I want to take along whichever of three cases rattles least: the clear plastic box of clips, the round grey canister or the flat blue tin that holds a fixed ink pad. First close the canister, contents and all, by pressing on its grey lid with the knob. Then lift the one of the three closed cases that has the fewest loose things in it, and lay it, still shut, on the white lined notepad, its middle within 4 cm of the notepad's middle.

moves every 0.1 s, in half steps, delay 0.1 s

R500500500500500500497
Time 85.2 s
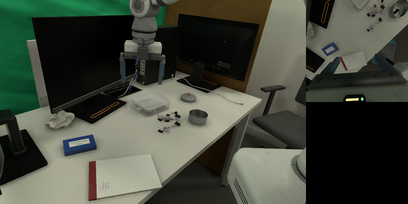C527 R495564415499600500600501503110e570468375

R505502509
R513506523500502500494
R528512545
R539520564500504500493
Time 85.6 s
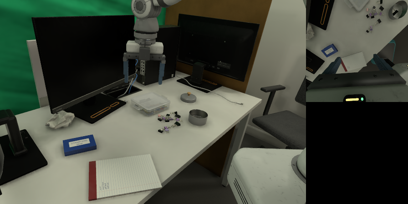C527 R497565419499600500600501502101e570468376

R547524578500506500500
R552526585500508500493
R553526589500508500500
R554526591500508500493
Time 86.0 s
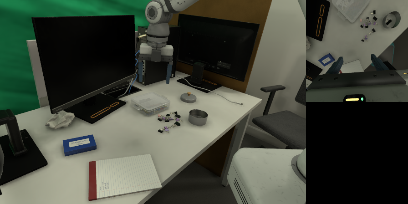C527 R507570435499600500600501498087e572469383

R555526593500510500500
R554528591502510499493
R554526591502510499500
R554528591502510499493
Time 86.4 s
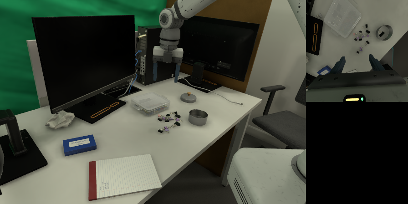C527 R519576455499600500600501491073e575473393

R554528591500512500500
R556528590500512500492
R556526590500510500500
R554526591502510499493
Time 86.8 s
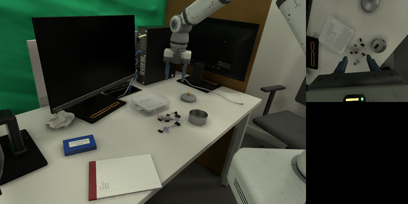C527 R531582474499600500598501483058e577479405

R554528591501510497500
R553528589501510497494
R553530589500510500500
R553534589500508500500
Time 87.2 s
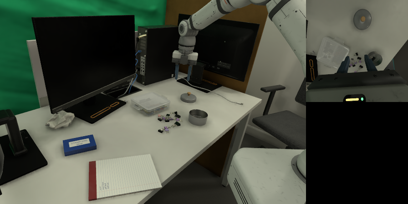C527 R542588493500600500597500476046e581488417

R551540588502508499500
R549548584502506499500
R545554573501504502500
R538560560500504500500
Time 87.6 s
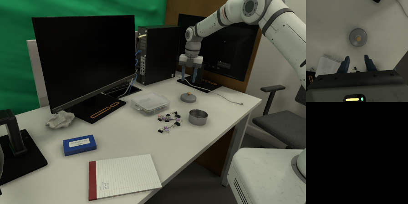C527 R553597511500600500596500471046e584502430

R525554544502502499500
R514542527
R506524511
R501510504
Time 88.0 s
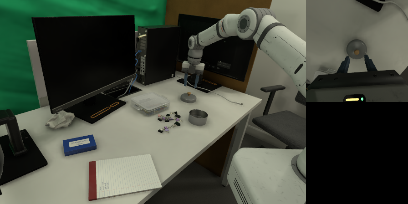C527 R558607520500600500595500469046e587515437

hold
hold
R499502498
R500512500
R500526500500500500493
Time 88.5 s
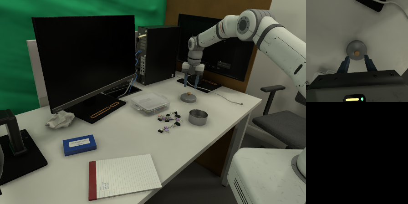C527 R558608520500600500595500470046e587516438

R501540502
R500544500500500500488
R498536501
R500526500
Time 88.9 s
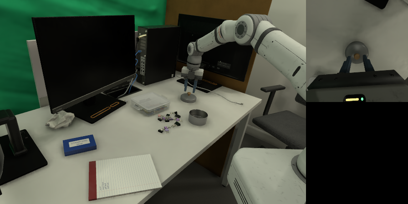C527 R558615520500600500595500470034e586520439

R500512500
hold
hold
R500500500500500500484
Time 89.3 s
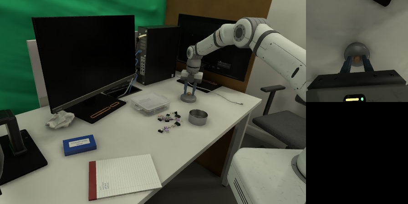C527 R558619520500600500595500470034e586523440

hold
hold
hold
hold
hold
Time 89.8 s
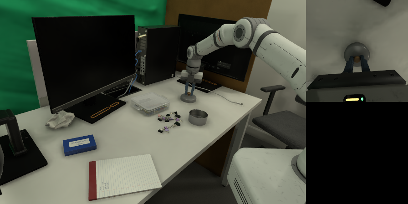C527 R558619520500600500595500470020e586523440

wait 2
R500482500
R501462497
R500442489
R502434476
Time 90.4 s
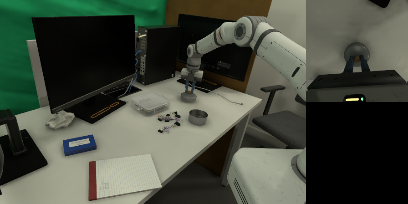C527 R558616520500600500595500470020e586520439

R502442454
R504458432
R505478412
R507492399
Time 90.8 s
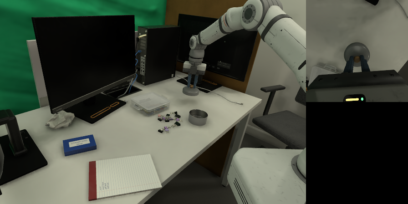C527 R558604511500600500595500469020e587505432

R508502392
R509504394
R505502402
R506502414
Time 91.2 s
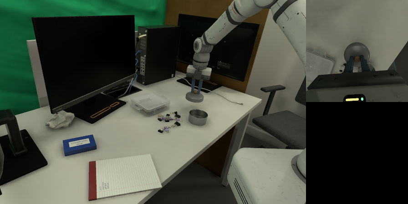C527 R560604489500600501595500469020e588489421

R506502436
R503502458
R500500478
hold
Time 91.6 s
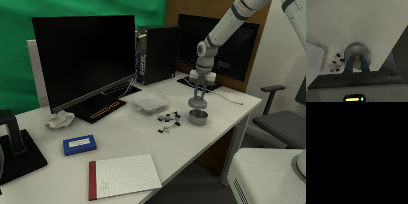C527 R561604475500600500595500469020e588481414

hold
hold
hold
R501500485
R499502470
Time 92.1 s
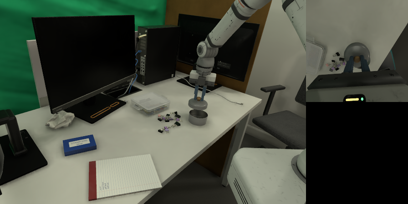C527 R560604474500600500595500469020e588481414

R498504456
R499508451
R500512461
R500516477
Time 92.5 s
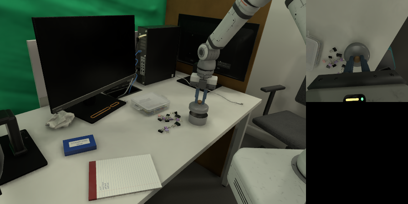C527 R560606466500600500595500469020e588478410

R500518489
R499516498
R500512500
R500510500
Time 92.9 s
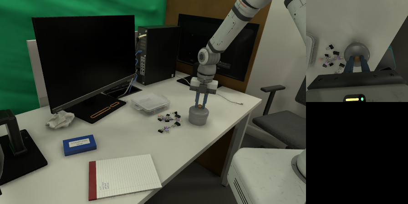C527 R560609463500600500595500469020e587479410

hold
hold
hold
R500504500500500500490
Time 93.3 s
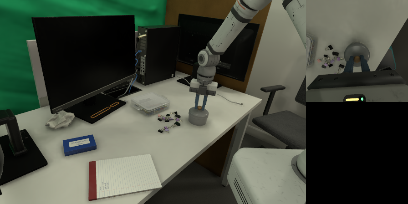C527 R560611463500600500595500469020e586480411

R500510500500500500490
R500512500500500500490
R500512500
R500512500
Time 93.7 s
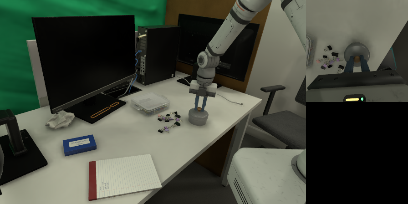C527 R560612463500600500595500469019e586480412

R500514500
hold
hold
R500508500
R500504500500500500515
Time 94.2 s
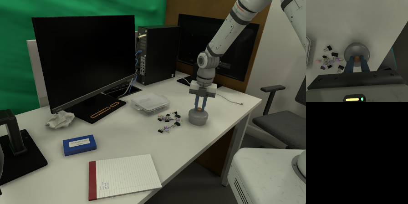C527 R560613463500600500595500469019e586481412

hold
hold
hold
hold
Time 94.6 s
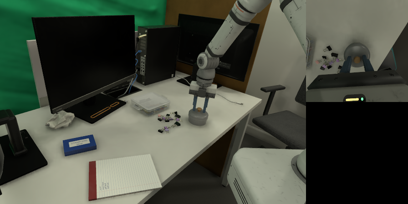C527 R560613463500600500595500469034e586481412

hold
R500480500
R497462499500500500506
R486454492500502500500
R470458484500504500513
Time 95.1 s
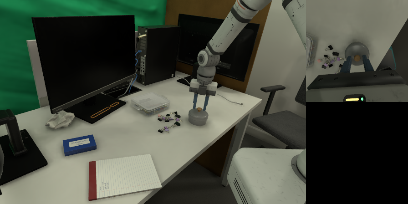C527 R560609463500600500595500469035e587479410

R443470473500508500500
R421484462500512500509
R406496455500516500500
R402500452500518500509
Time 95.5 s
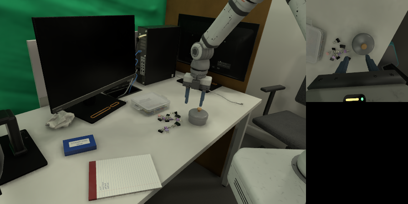C527 R549603458500600500593500464056e582476404

R400500450500520500500
R400500450500522500508
R400502450501522502500
R401502452499524503509
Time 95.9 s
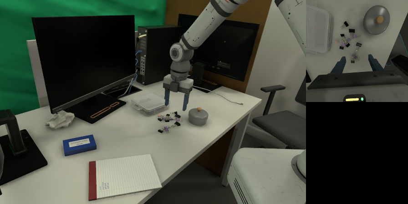C527 R528603448501600500587500451073e572478399

R401500452498524501500
R398500451500524500509
R400502450501526502500
R400502450501526502503
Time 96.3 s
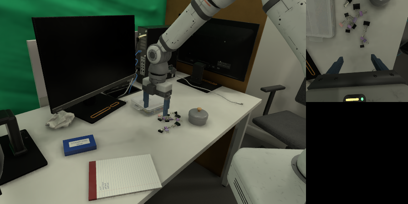C527 R506603437500600500577500436091e560483394

R401500452500524500500
R400502450500524500500
R401502452501524502500
R401500452501522502500
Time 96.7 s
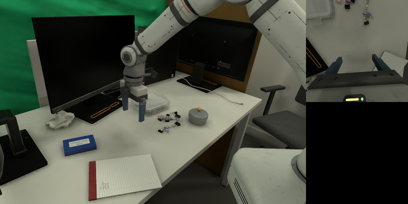C527 R485603427500600500564500423094e549490389

R398500451500520500500
R398502451500520500500
R401504452501518502500
R403506453501516502500
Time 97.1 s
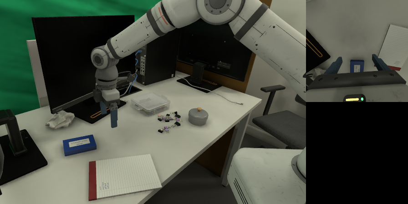C527 R463604417501600500551500414094e538501384

R411514457501512502500
R424526463
R450532476498502501500
R476530488498502501500
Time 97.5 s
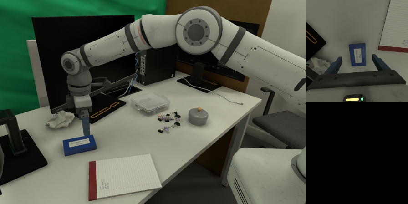C527 R444607408500600501543500410094e528518380

R492518497
R497506499501500502500
hold
hold
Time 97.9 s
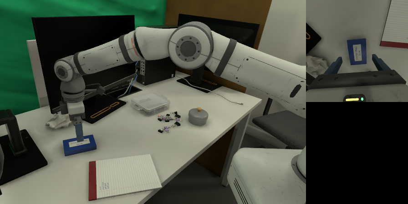C527 R441611406500600500542500409094e525524379

R501516497
R501536497500500500494
R501554497
R499558498500500500490
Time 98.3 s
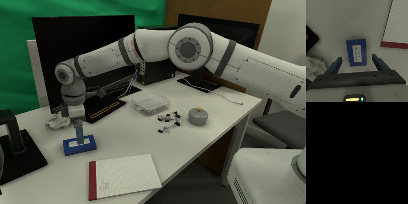C527 R441615406500600500542500409094e525525379

R501550497
R500534500
R502516499
hold
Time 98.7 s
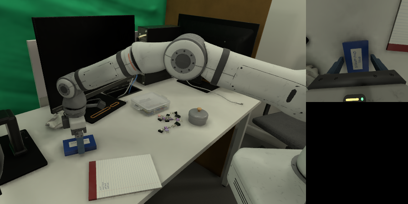C527 R441625405500600500542500409084e523531379

hold
R500498500500500500483
hold
hold
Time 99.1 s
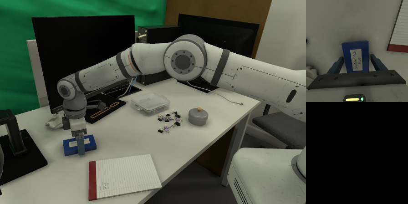C527 R441625405500600500542500409083e523532379

R500500500
hold
hold
R500500500500500500496
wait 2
R500484500
R500464500
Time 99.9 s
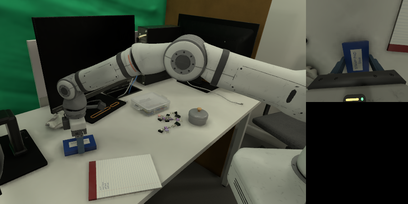C527 R441625405500600500542500409070e523532379

R504444499
R512440491
R530448478
R549464466
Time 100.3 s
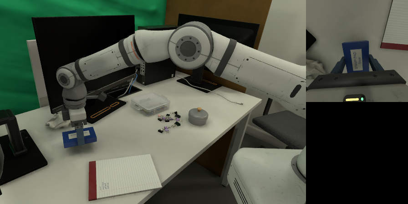C527 R443615404500600500542500409070e525524379

R570480454
R584492445
R590496438
R590498438
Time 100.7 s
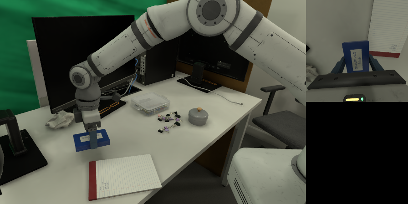C527 R458611394499600500542500409069e532504374

R590500438
R588502439
R580508446
R568516455
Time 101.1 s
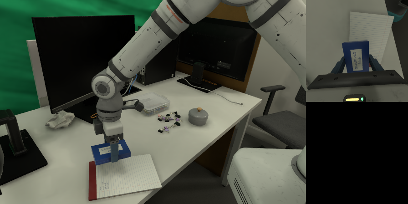C527 R476611381500600500542500409069e541489367

R546524470
R524524484
R509516495
R501506497
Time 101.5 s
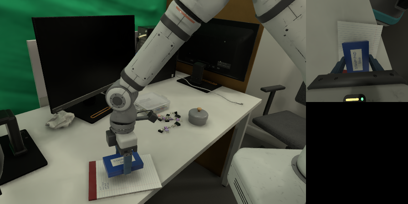C527 R485616375500600500542500409069e543486364

hold
hold
R500512500
R500524500
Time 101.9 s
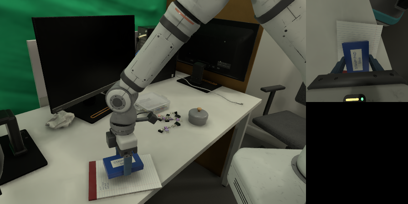C527 R485617375500600500542500409069e543486364

R500530500
R500526500
R500520500
R500514500
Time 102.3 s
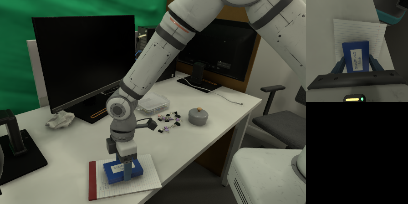C527 R485622375500600500542500409069e540489364

R500508500
hold
hold
R500502500
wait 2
R500500500
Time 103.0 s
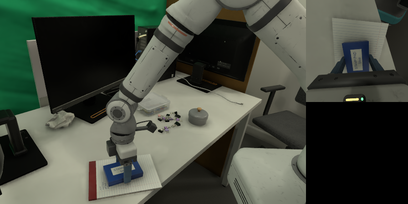C527 R485624375500600500542500409070e539491365

hold
hold
hold
R500500500500500500516
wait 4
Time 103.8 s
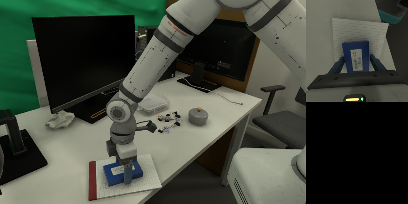C527 R485624375500600500542500409084e539491365

hold
R500494500500500500503
R500484500
R502468499500498500505
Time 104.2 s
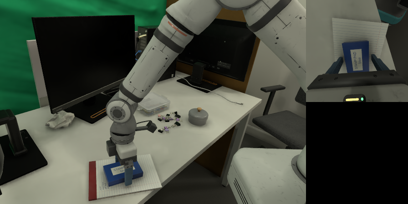C527 R485624375500600500542500409089e539491365

R502448499
R500434500500500500504
R500430500
R500440500
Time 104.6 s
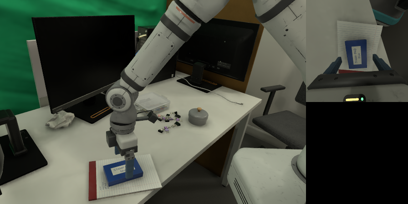C527 R485614375500600500543500410098e544485364

R500454500
R500470500
hold
R500496500500500500503
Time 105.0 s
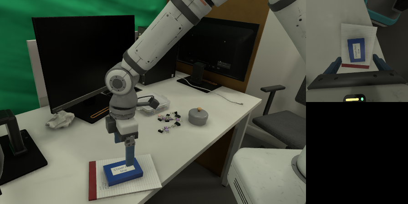C527 R485604375500600500543500410098e550479363

hold
hold
hold
hold
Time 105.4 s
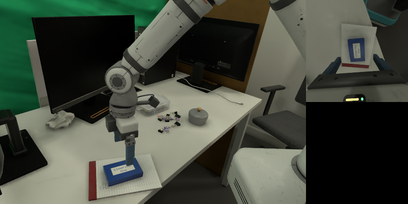C527 R485603375500600500543500410101e550479362

hold
hold
hold
hold
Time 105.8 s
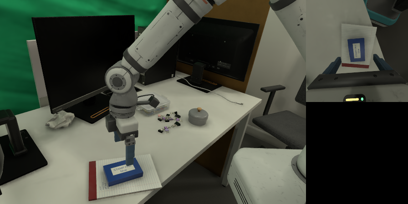C527 R485603375500600500543500410101e550479362

hold
hold
